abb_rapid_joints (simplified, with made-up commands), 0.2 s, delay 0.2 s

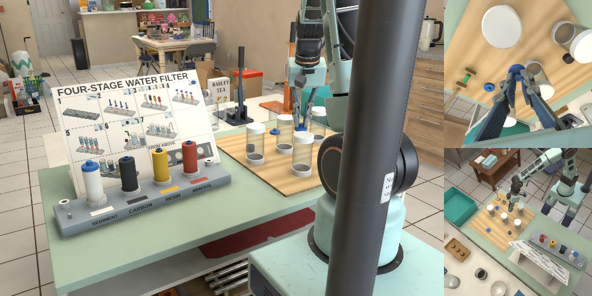R joints 7 17 -26 109 9 41 -2, 472 -254 139, 21 -15 -97, 57 82 0, 12. Torso joints 346. Base. Camera -300 415 483, 81 -43 -39, -47 -88 -2
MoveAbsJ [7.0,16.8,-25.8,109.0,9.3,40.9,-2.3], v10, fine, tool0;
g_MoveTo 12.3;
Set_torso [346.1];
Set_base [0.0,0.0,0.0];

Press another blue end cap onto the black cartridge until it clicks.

MoveAbsJ [-1.5,9.0,-22.0,112.6,3.6,44.4,1.3], v300, fine, tool0;
g_MoveTo 0.0;
